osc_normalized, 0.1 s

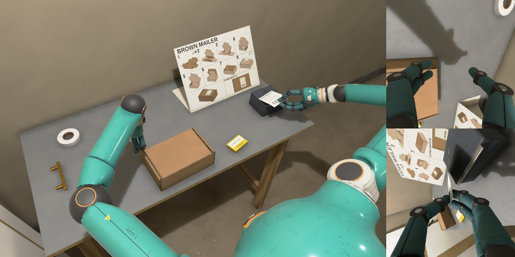R 515 -513 126, 73 49 -47, -40 -25 -88, 0, tips 0 -7 145, 12 5 146, -12 6 145. L 670 115 155, 34 -1 -94, 94 -5 34, 70, tips 0 44 145, 12 -43 146, -12 -43 147. Base. Camera 4 329 930, 55 -40 -74, -58 -81 1

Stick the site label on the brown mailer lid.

[0.044, 0.159, 0.034, 0.024, 0.015, 0.054, 1.00, 0.000, 0.000, 0.000, 0.000, 0.000, 0.000, 0.000, 0.000, 0.000, 0.000, 0.000, 0.000, 0.000, 0.000, 0.000, -0.12, 0.000, 0.000, 0.000, 0.000, 0.000, 0.000, 0.000, 0.000, 0.000, 0.000, 0.000, 0.000]
